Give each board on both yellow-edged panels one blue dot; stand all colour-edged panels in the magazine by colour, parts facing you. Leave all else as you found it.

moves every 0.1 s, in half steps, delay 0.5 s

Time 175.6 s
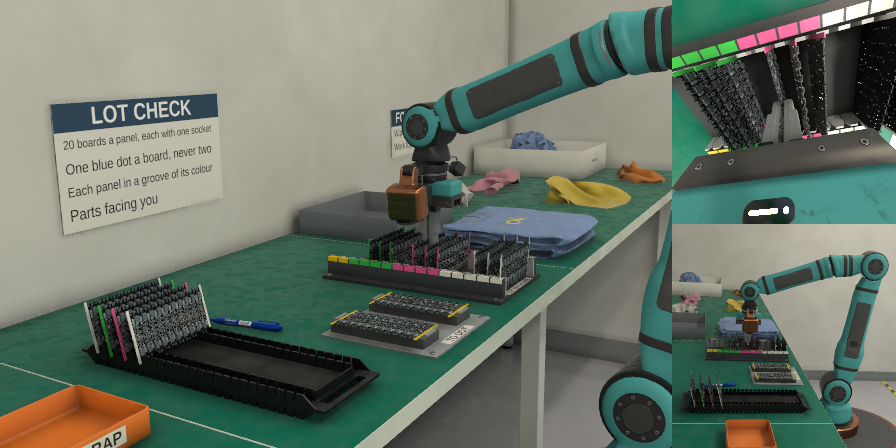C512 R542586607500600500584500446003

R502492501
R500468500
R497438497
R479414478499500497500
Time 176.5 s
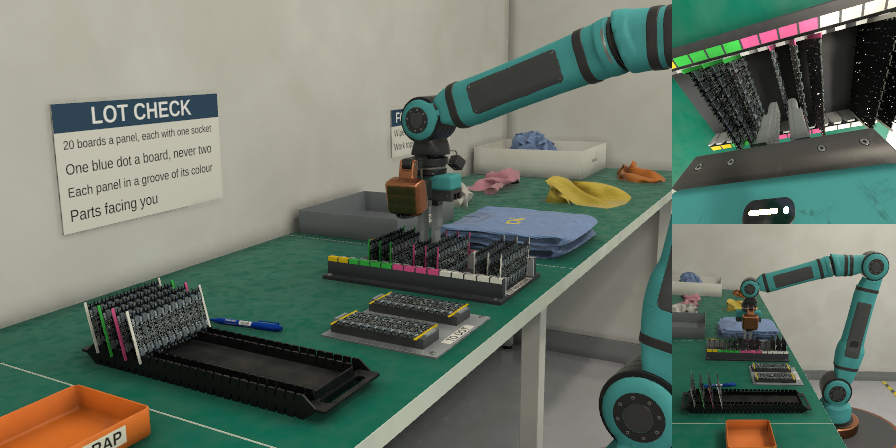C512 R541580606500600500584500446013

R387496395494500495500
R387498395494500495500
R387500395494500493500
R388498393
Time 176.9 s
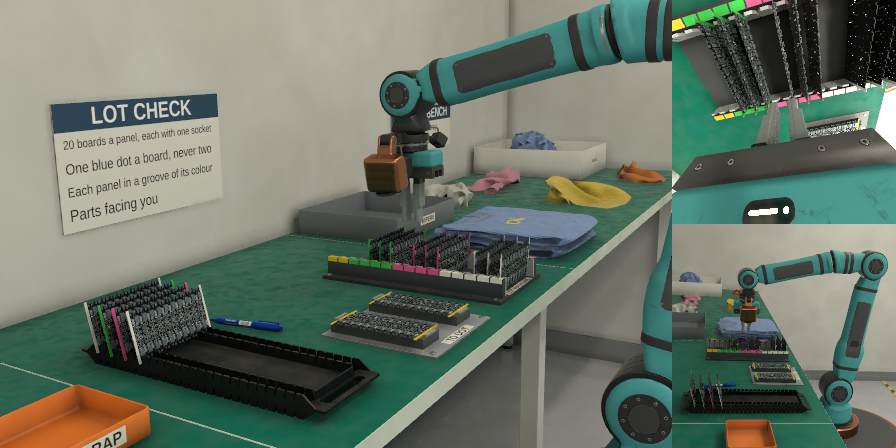C512 R530571596503600499584497446013

R388498393495498496500
R390498394495498496500
R389498395494498495500
R389498395494500493500
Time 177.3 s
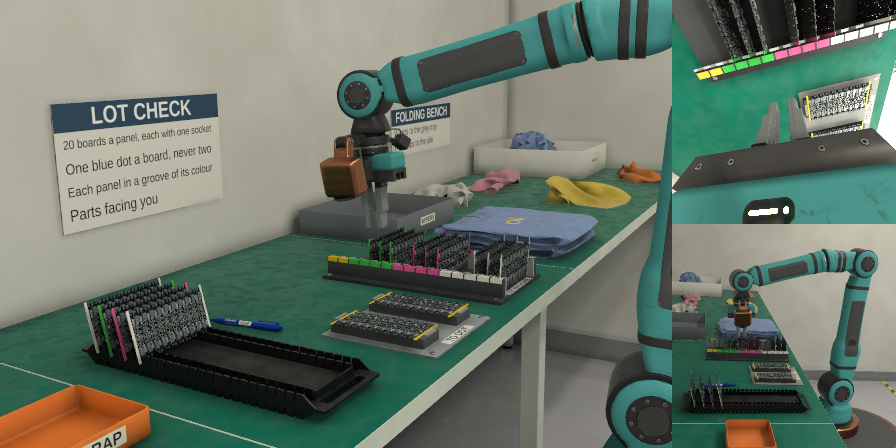C512 R513571581506600496584493446013

R387498395
R387498395496500494500
R389498395495500496500
R389498395494500495500
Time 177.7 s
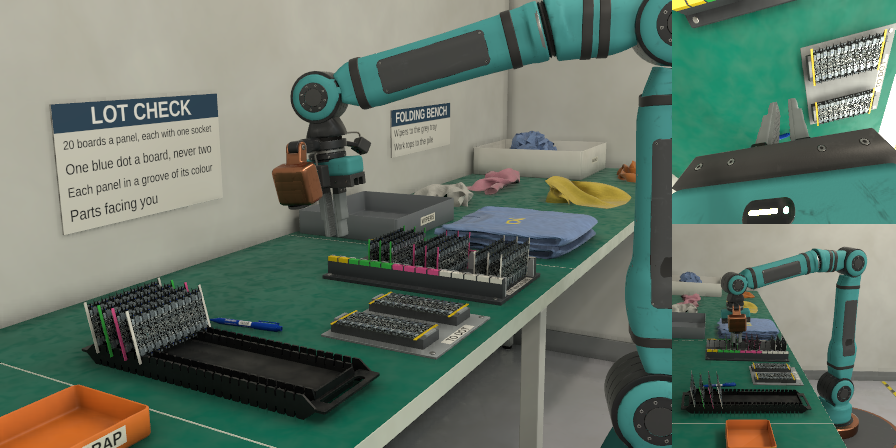C512 R493570562510599494584489447013

R389498395494500495500
R389498395494500493500
R389498395
R389498395496500494500
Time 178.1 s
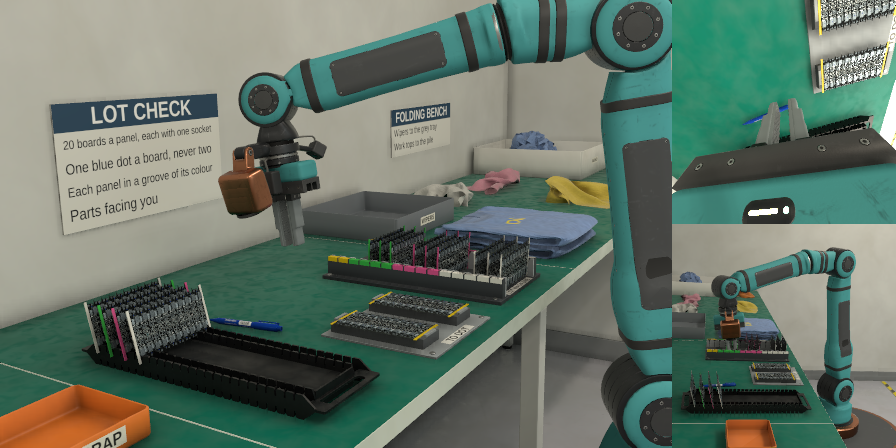C512 R475570546513599493583485447013

R391500396495500496500
R397502401494500495500
R412514417495500496500
R434520437
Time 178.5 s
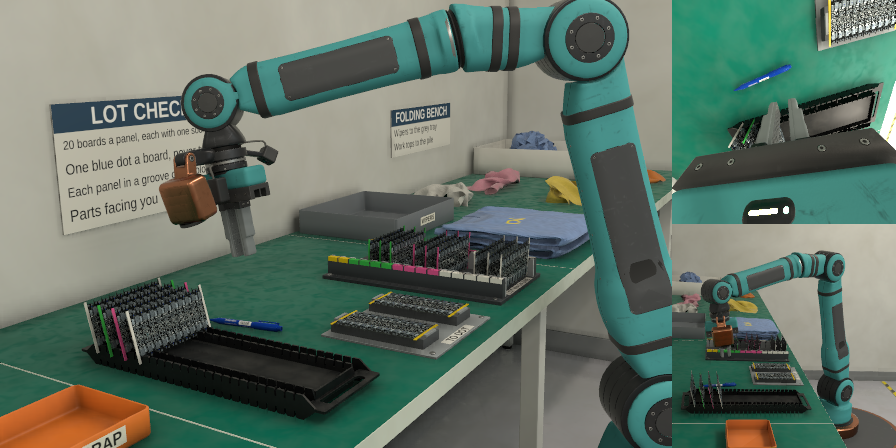C512 R457570530517598490583480448013

R461520460
R482510481498500499500
hold
hold
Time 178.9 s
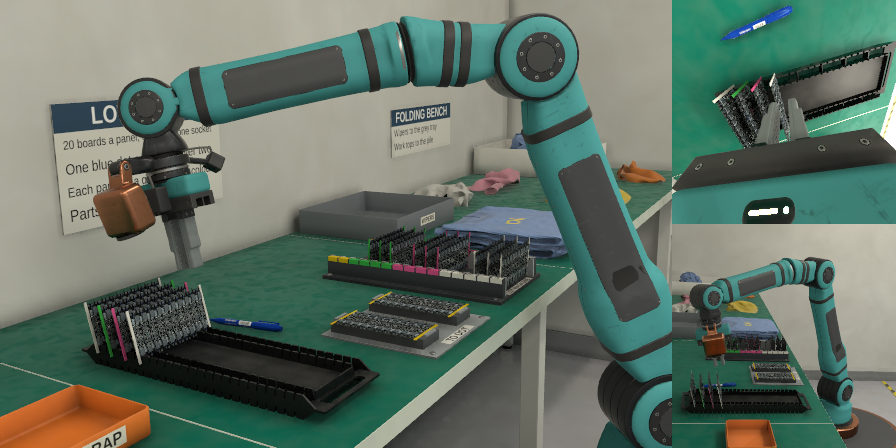C512 R440571515520597488582477448013

hold
hold
hold
hold
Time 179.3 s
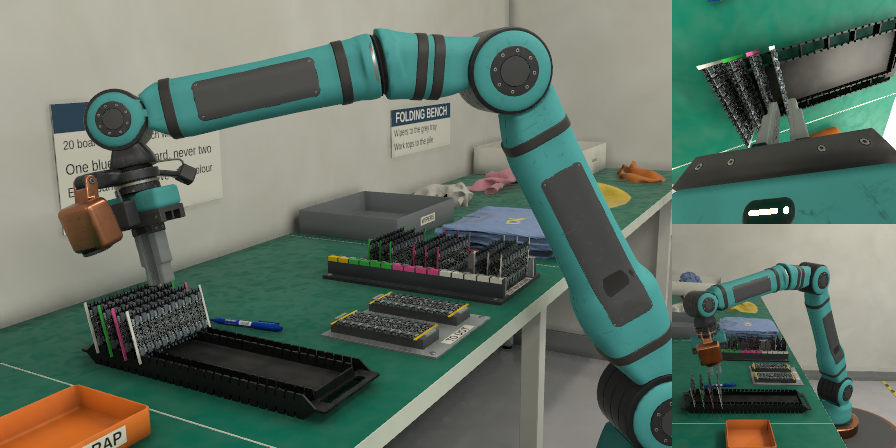C512 R435573510521597487582475448013

hold
R504496500
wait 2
R508518497
R511538494
R514556493
R517556492
R513540495
hold
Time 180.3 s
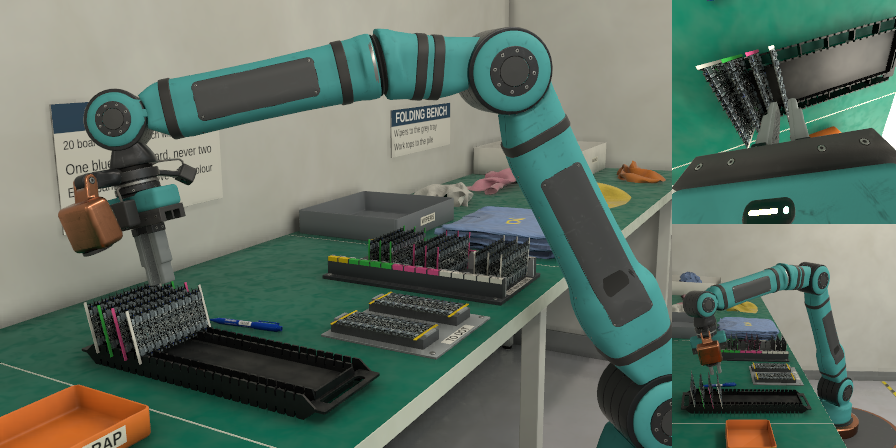C512 R435574510521597487582475448013

hold
hold
hold
R503498499500500500486
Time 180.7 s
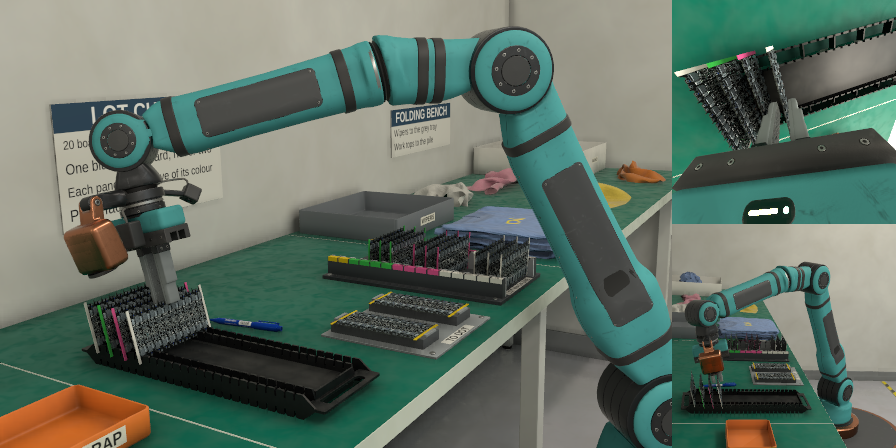C512 R437582509521597487582475448013

hold
hold
hold
R503494499
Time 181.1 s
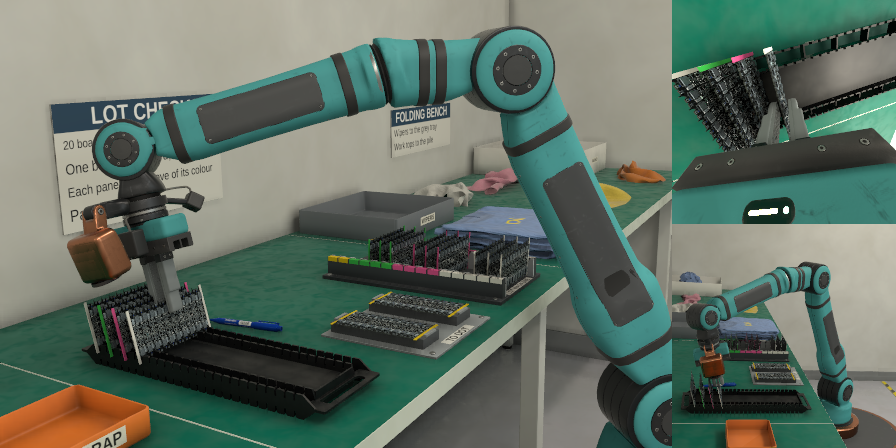C512 R437583509521597487582475448013

R503484499502500505500
R503468499505500509500
R503442499509500515500
R505418502513500521500
R517396510516500527500
R536384523517500530500
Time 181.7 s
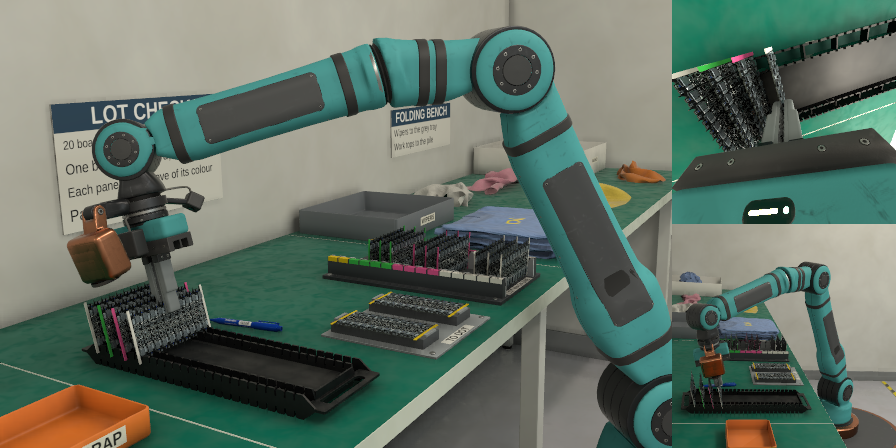C512 R437583509521597487582475448004

R564402542515500524500
R591432561510500518500
R611464576
R623484584503500503500
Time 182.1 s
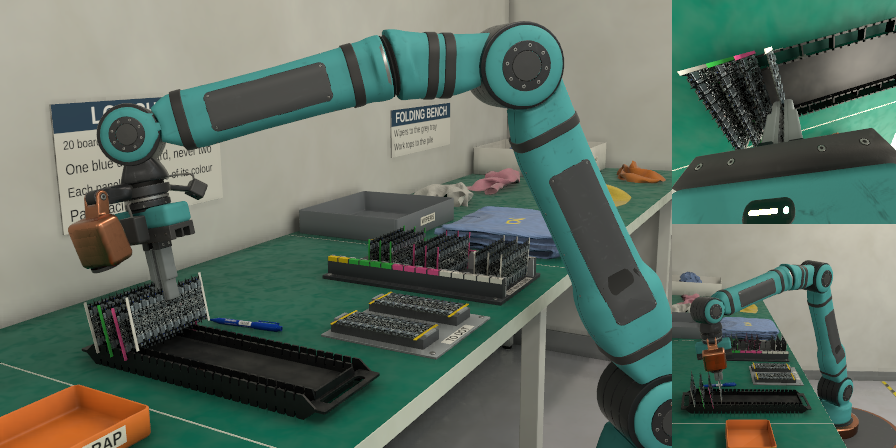C512 R437575509514599491583484447003

R626492585
R626496585
R626496585
R626496585
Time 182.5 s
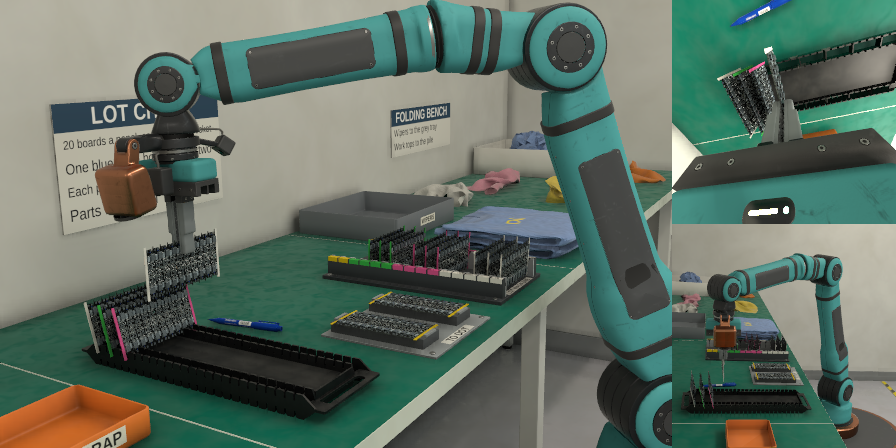C512 R447561515501600499585499447003

R626496585
R626496585
R627496583
R627496583
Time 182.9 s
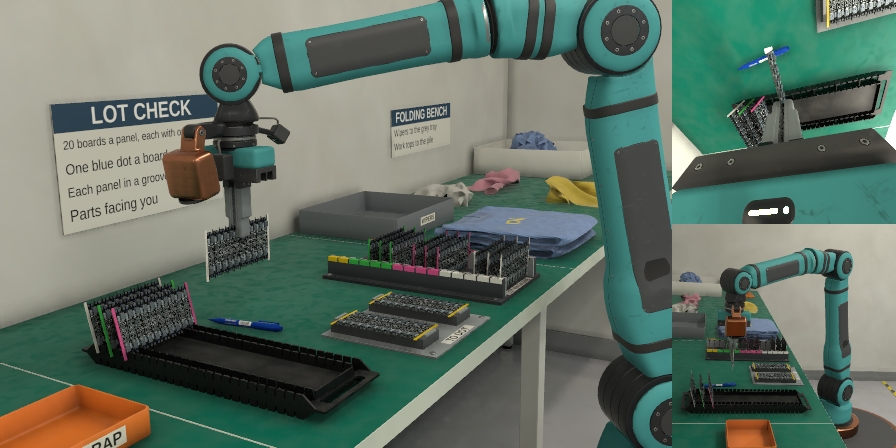C512 R466560529500600500585500447003

R626496585
R626498585
R626498585
R626498585
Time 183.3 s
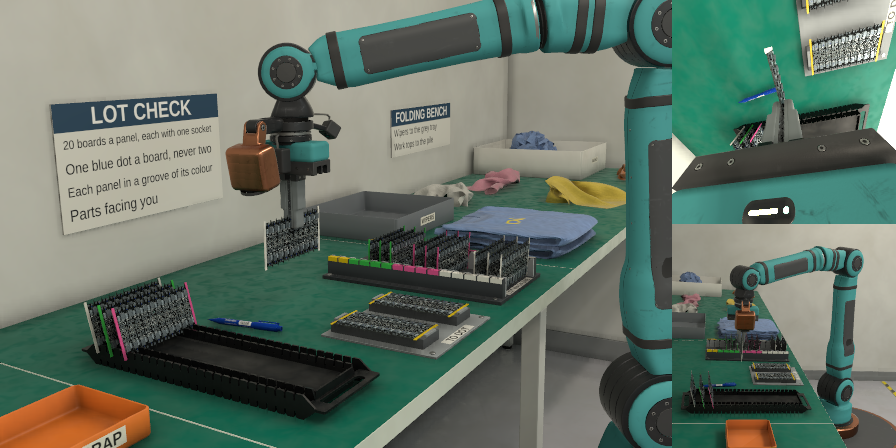C512 R483560540500600499585500447003

R626496585
R626496585503502499500
R626496585
R626496585
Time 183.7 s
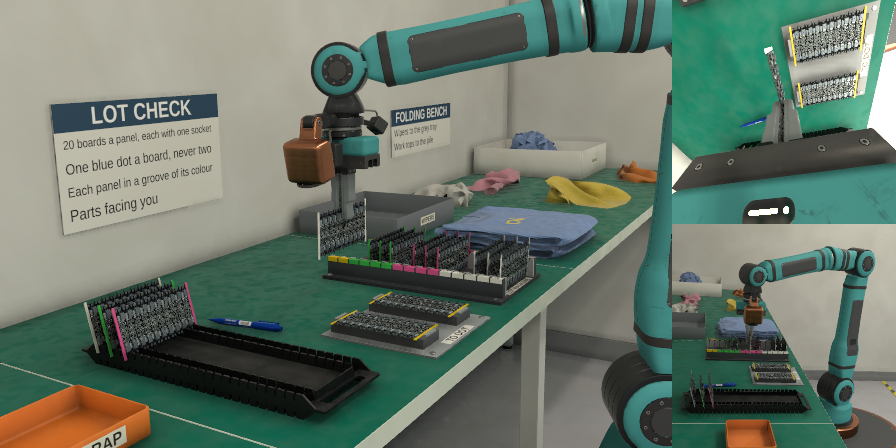C512 R505560555500600499585500447003

R626496585
R624498584
R624500584
R620508580
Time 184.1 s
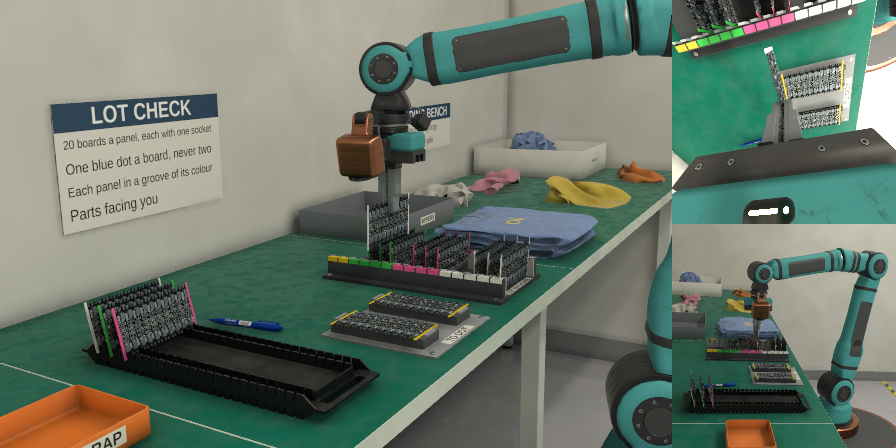C512 R525560568499600499584500446003

R604534571
R585560556
R553578537
R529576519
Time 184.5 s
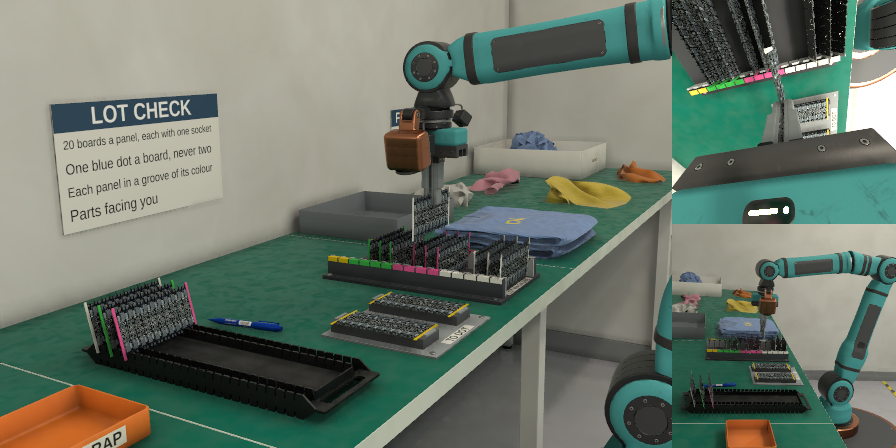C512 R544560581499600500584500446003

R510554507500500500500
R504530502
hold
hold
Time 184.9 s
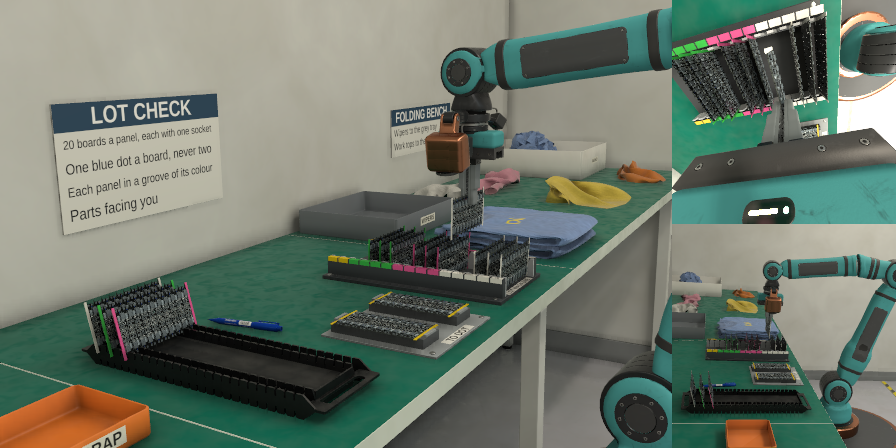C512 R560566592500600500584500446003

hold
hold
hold
hold
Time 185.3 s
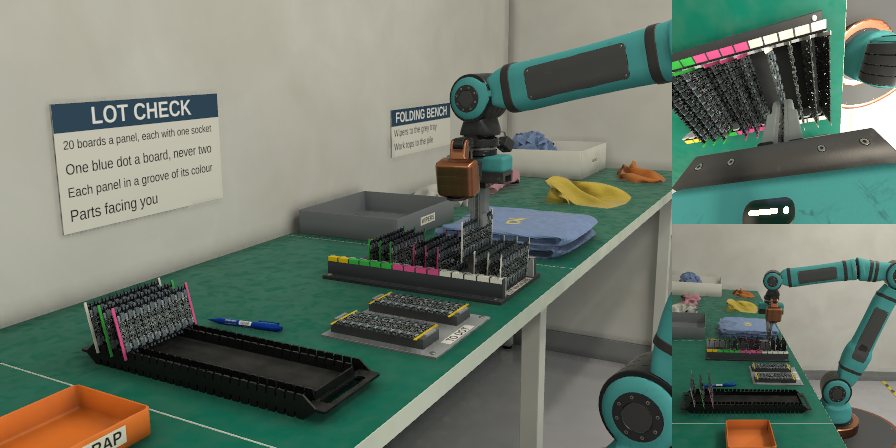C512 R562574594500600500584500446003

hold
R498498499
hold
hold
R499500497
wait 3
R503512499
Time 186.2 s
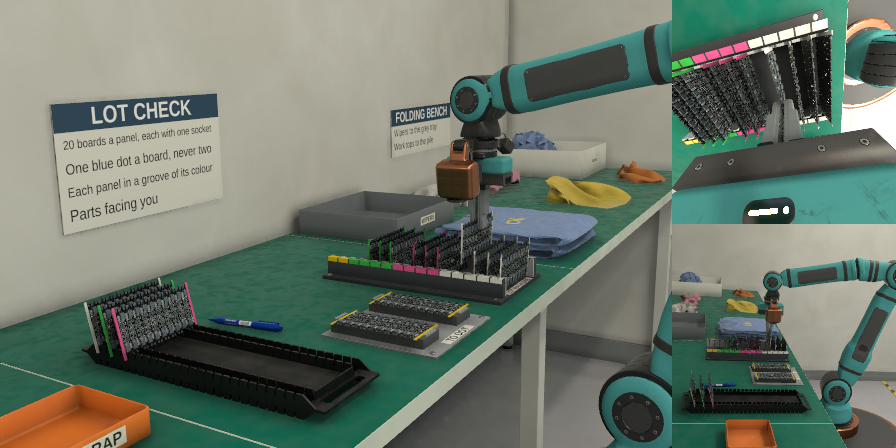C512 R562575594500600500584500446003

R502528501501500498500
R502540501
R502546501
R503548499
R503548499
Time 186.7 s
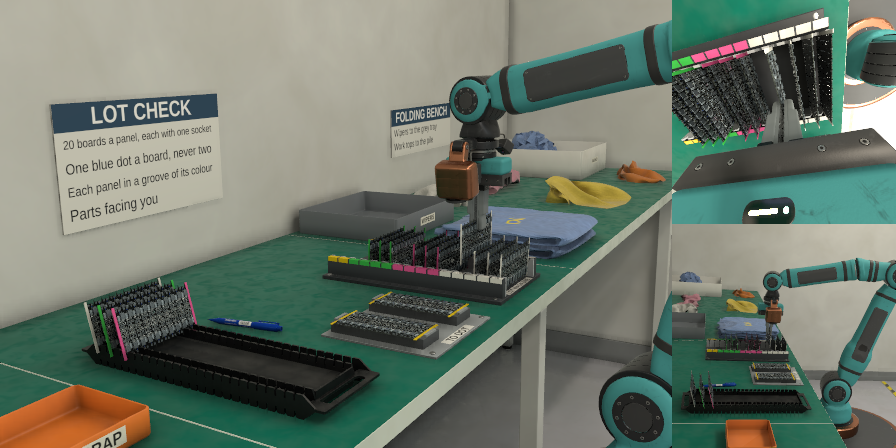C512 R562575593500600500584500446003

R501536498
hold
hold
hold
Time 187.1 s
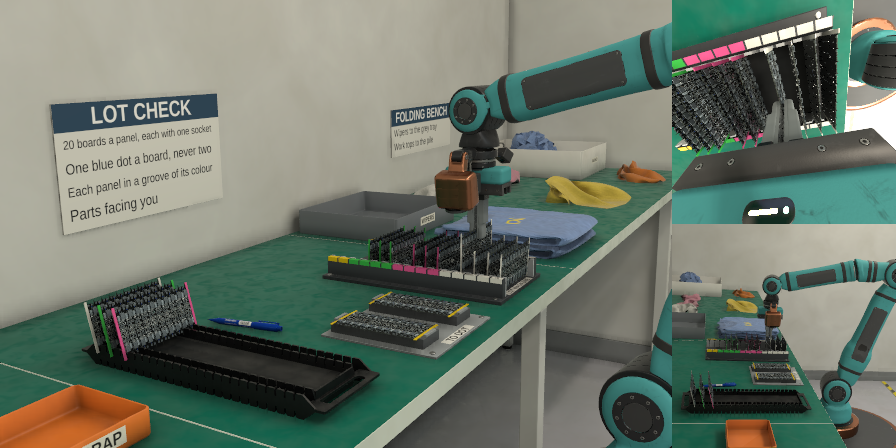C512 R562581594501600500584500446003

hold
hold
R501500498500500500510
hold
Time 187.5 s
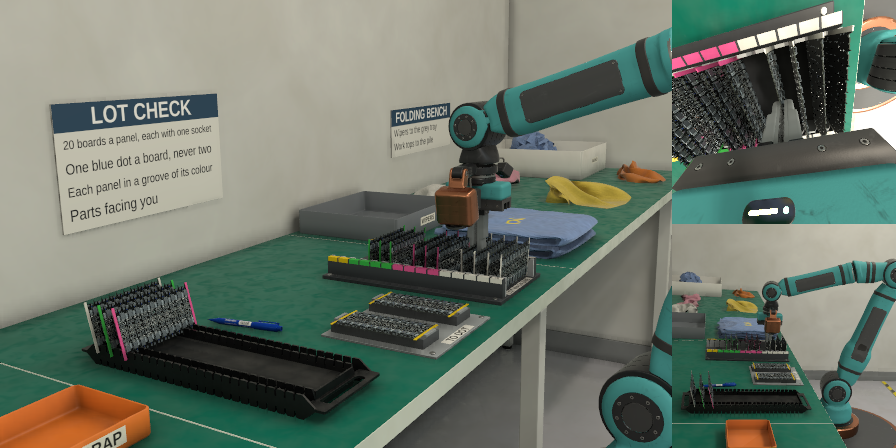C512 R562586594501600500584500446003

hold
hold
R500482500
R500454500
R486424492
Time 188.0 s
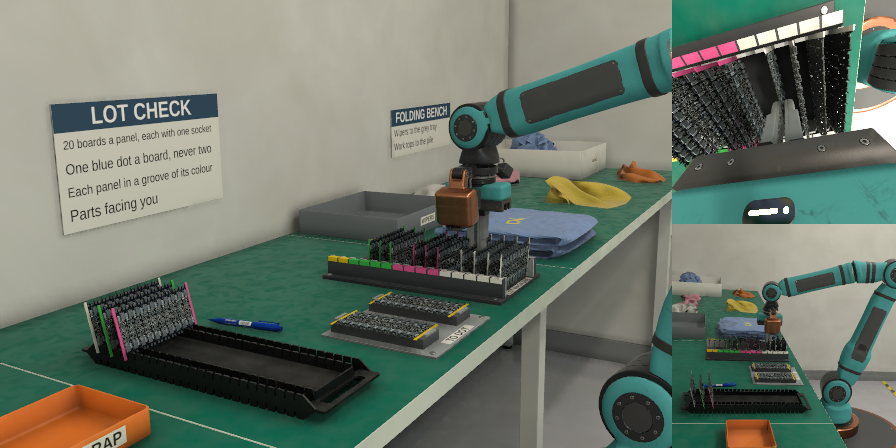C512 R562586594500600500584500446013

R463408475499500497500
R432416456497500497500
R403444439
R383472428495500496500
R374490419496500494500
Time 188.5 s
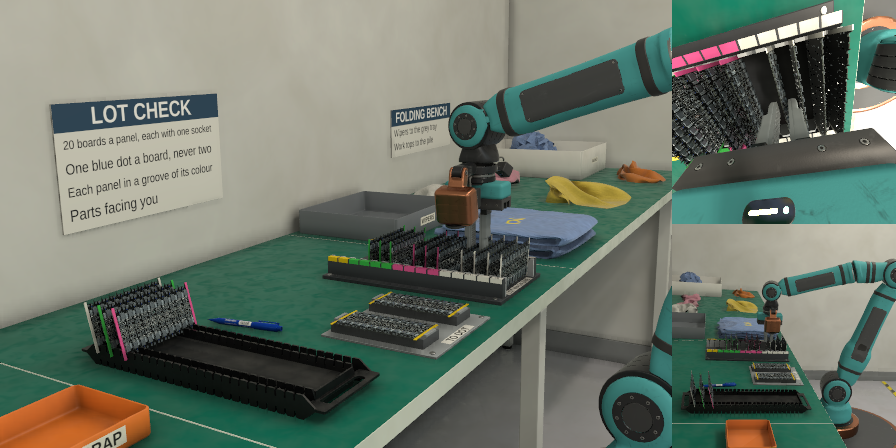C512 R562583594500600500584500446013

R370496418496500494500
R369498417495500496500
R370498418495500496500
R370498418495500496500
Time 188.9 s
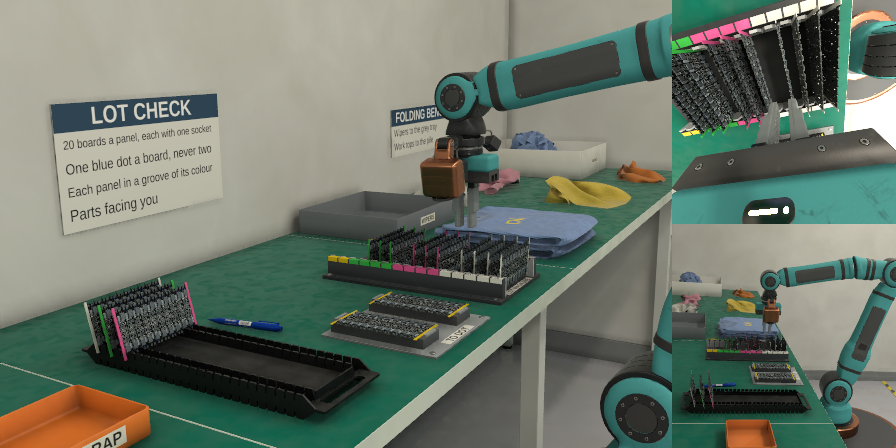C512 R552572588502600499584498446013

R370498418495500496500
R369498417494500495500
R370498418494500495500
R370498418495500496500
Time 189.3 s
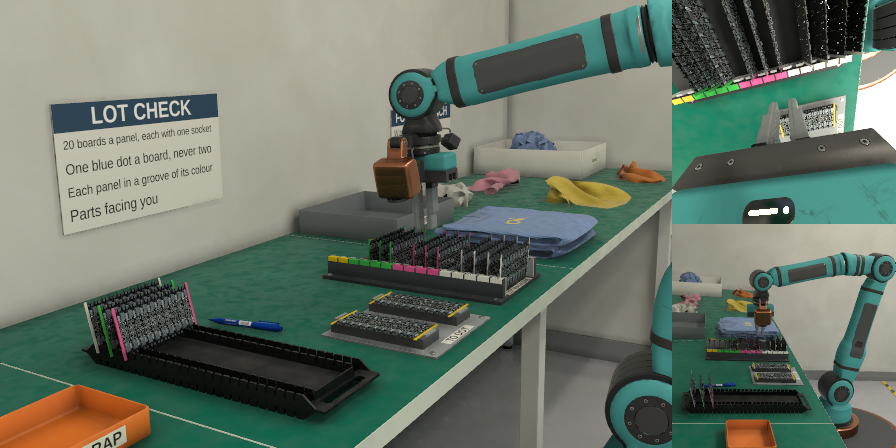C512 R531571576506600498584494446013

R370500418495500496500
R370500418495500496500
R370500418495500496500
R370498418495500496500
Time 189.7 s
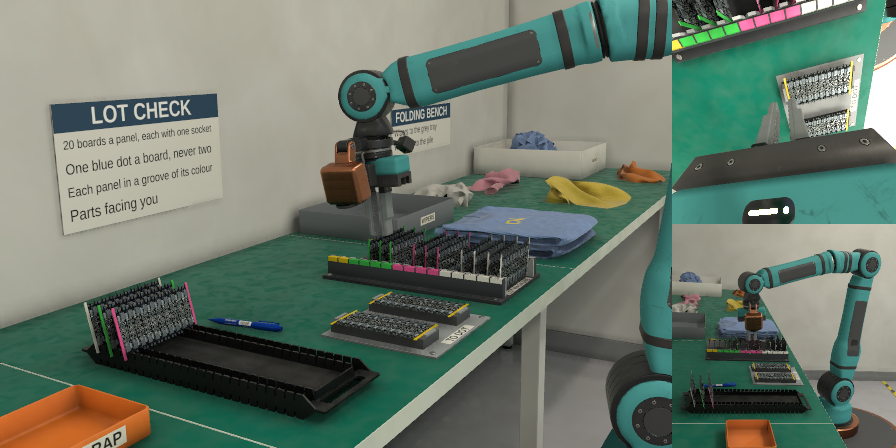C512 R511570563509600496584490446013

R372496418495500496500
R371496420495500496500
R371496420495500496500
R371498420496500494500
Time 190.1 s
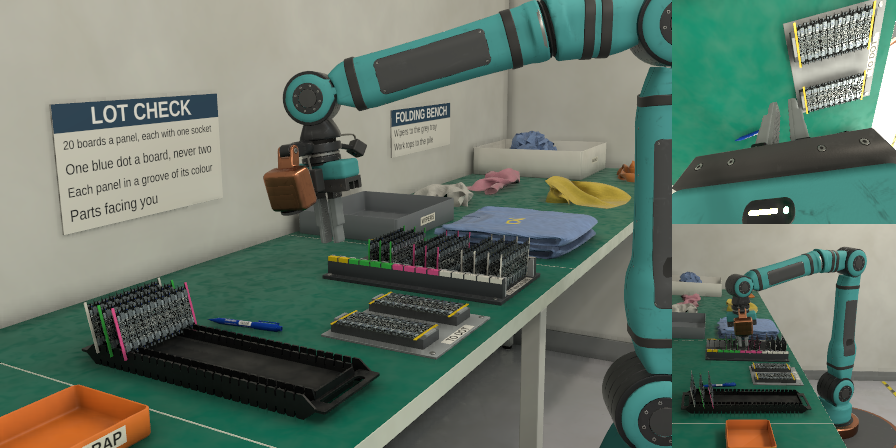C512 R490570551512599493583487446013

R373498421496500494500
R374498419496500494500
R374498419495500496500
R376500420495500496500
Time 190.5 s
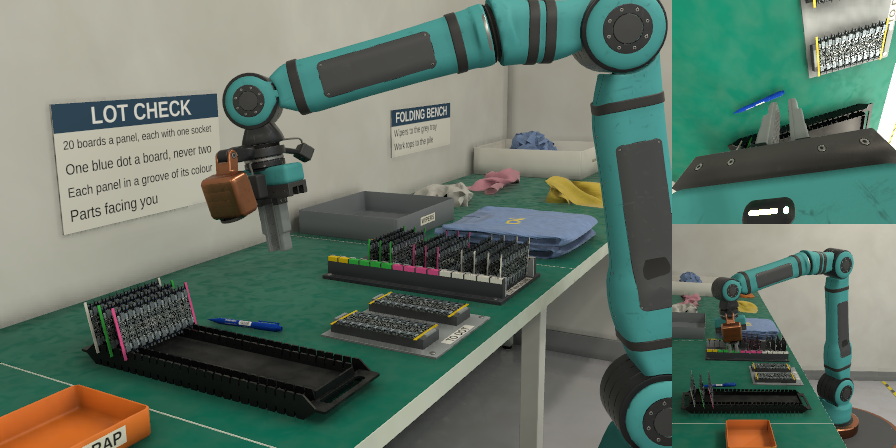C512 R470570538515599491583483447013

R389508430495500496500
R412520443
R440522462
R468516479
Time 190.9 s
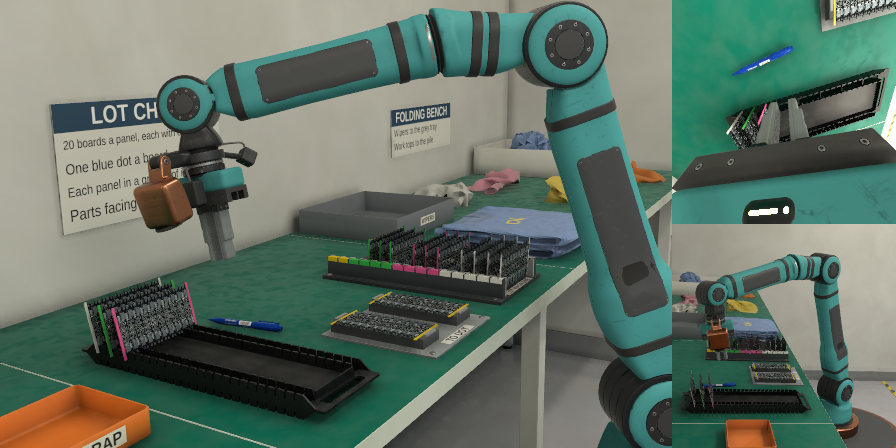C512 R449570526518598490582479447013

hold
hold
R503496499
hold
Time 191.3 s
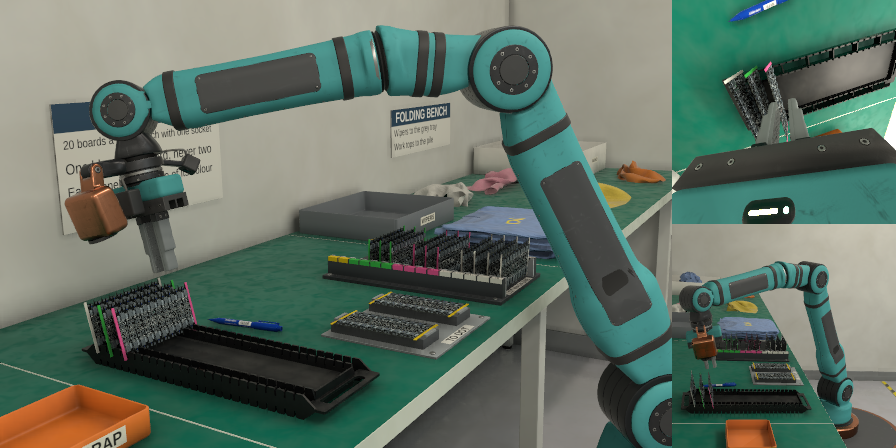C512 R432572516521597488582476448013

hold
hold
hold
hold
R504496502
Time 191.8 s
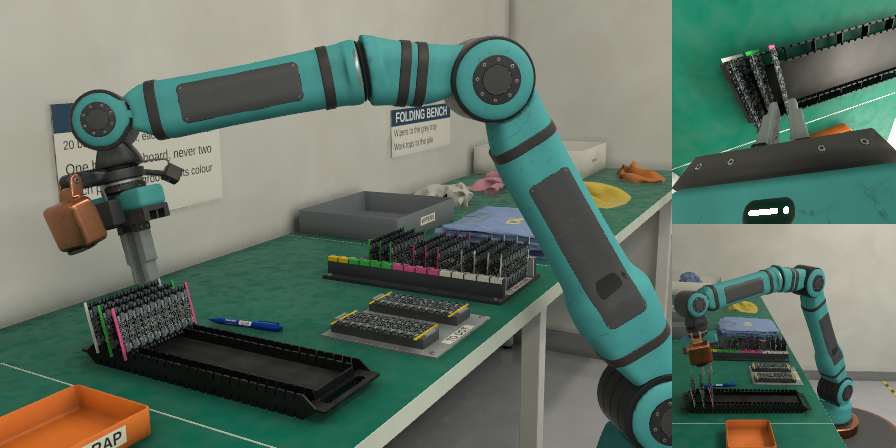C512 R429573514521597487582476448013

hold
hold
R508518497
R513538495498500499500
R517556492
R517556492
R511540494
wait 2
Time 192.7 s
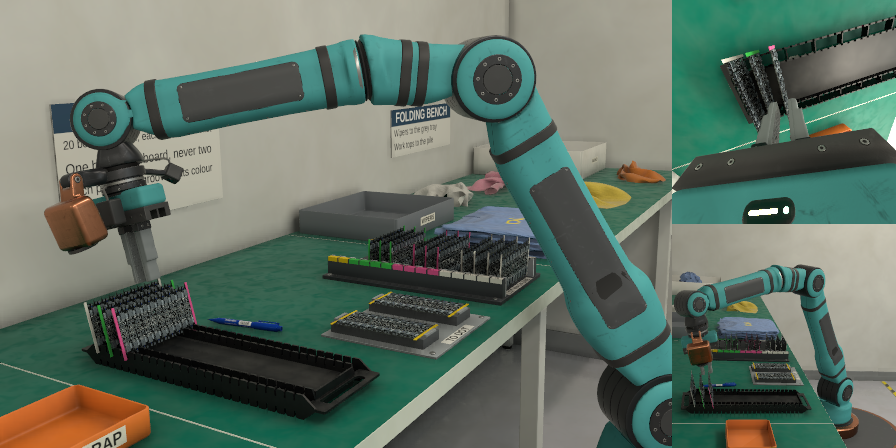C512 R429574514520597487582476448013

hold
hold
R503498499500500500486
hold
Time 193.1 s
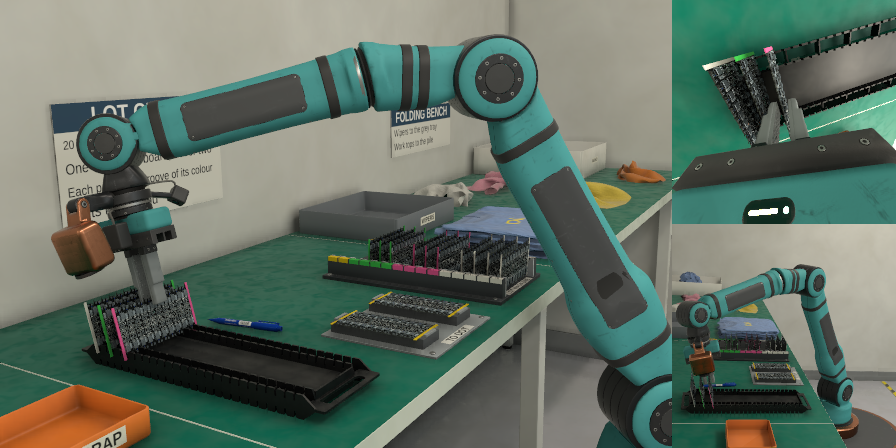C512 R431583513521597487582475448013

hold
hold
R502496501
R502484501503500503500
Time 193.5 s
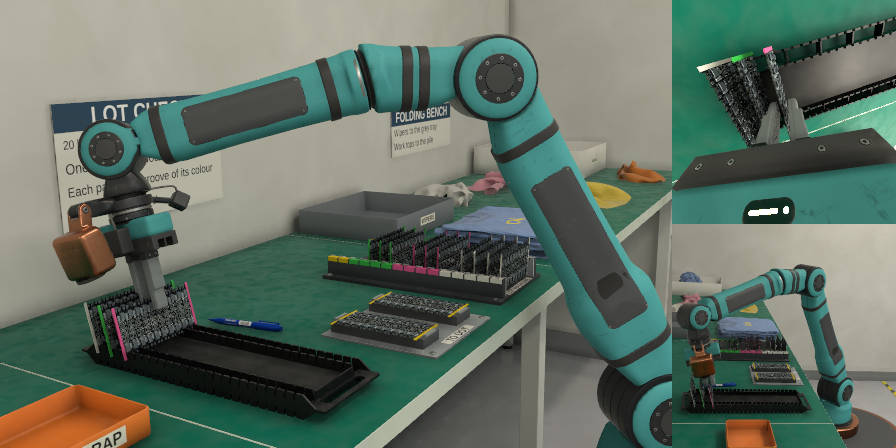C512 R431584513521597487582475448013

R503466499505500509500
R504438500510500516500
R507414503514500524500
R518394514516500527500
R534386531517500530500
R563404555515500524500
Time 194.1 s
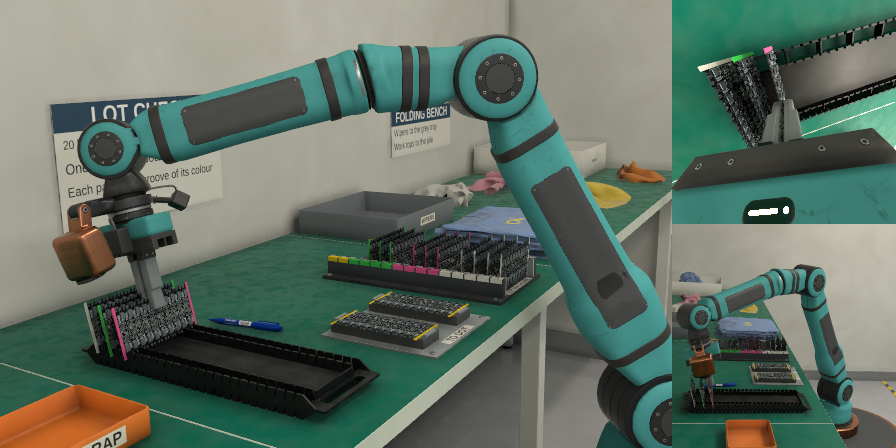C512 R431582513520597487582476448003

R586434576510500518500
R604466595
R610486602
R613494605
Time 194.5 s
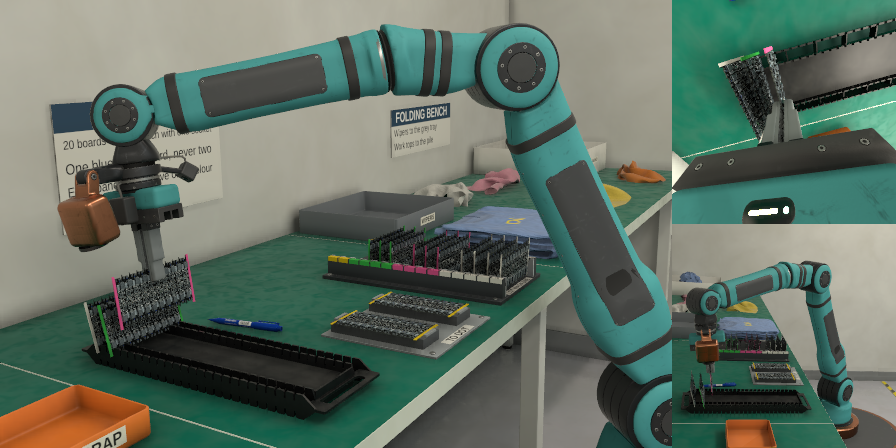C512 R433568514507600495584491446003

R615496604
R615496604
R617496605
R615496604
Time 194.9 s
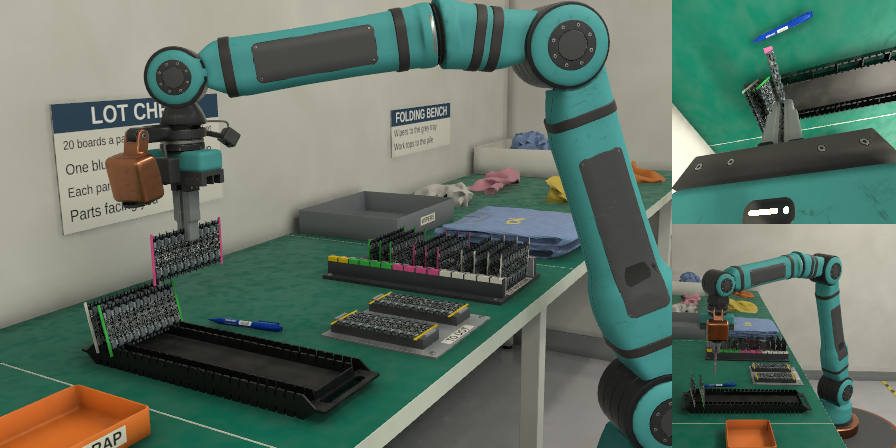C512 R447560527500600499584500446003

R615496604
R615496604
R615496604
R615496604
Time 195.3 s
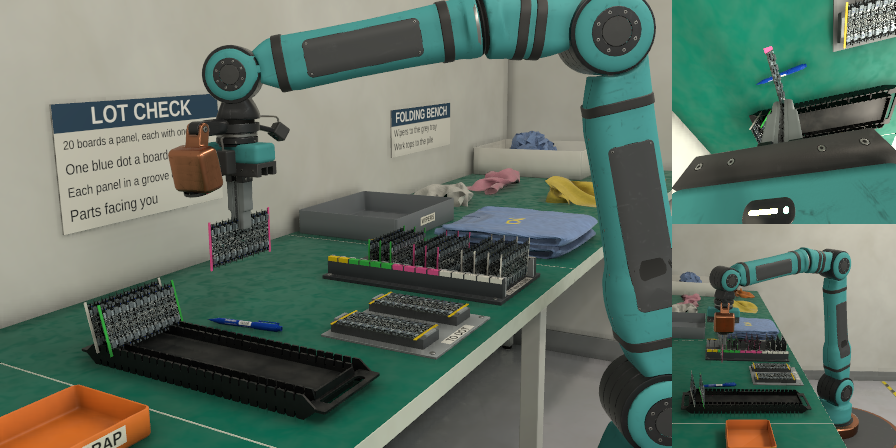C512 R465560544500600499584500446003

R615496604
R615496604
R615496604
R614496606
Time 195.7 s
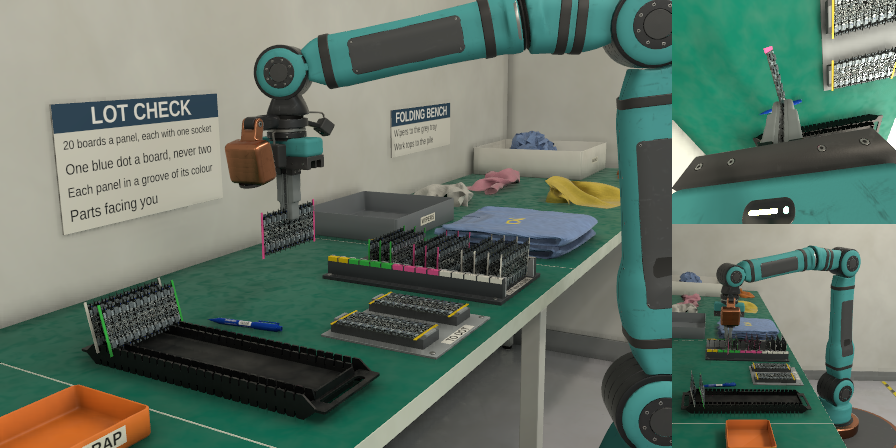C512 R480560558500600499584500446003

R613496605
R614496606
R614496606
R615500604503502499500
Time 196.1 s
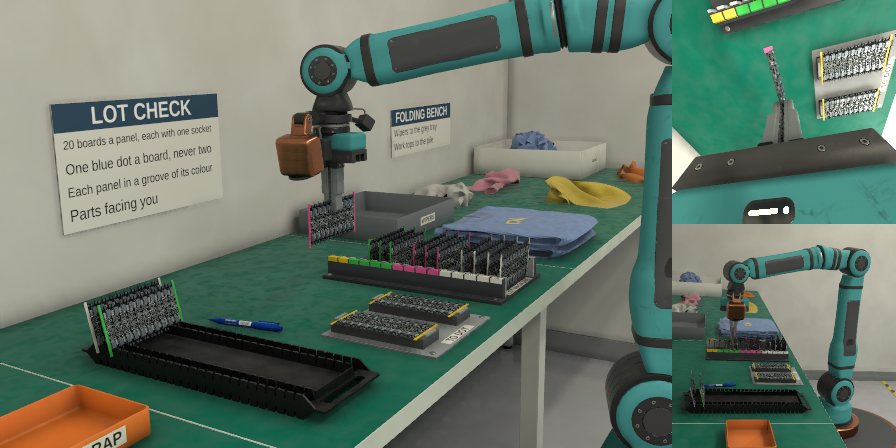C512 R498560574500600499584500446003

R610506602
R596532589
R577558572
R549578546
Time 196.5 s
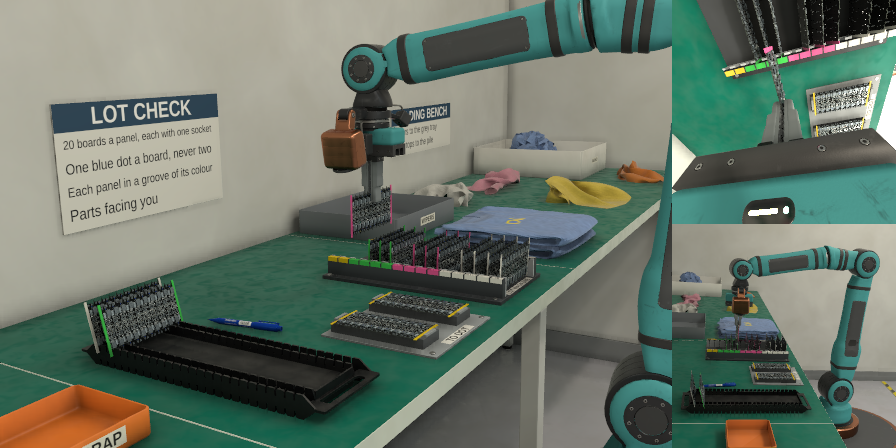C512 R518560592499600499584500446003

R527578523
R511556509
R504530502
hold
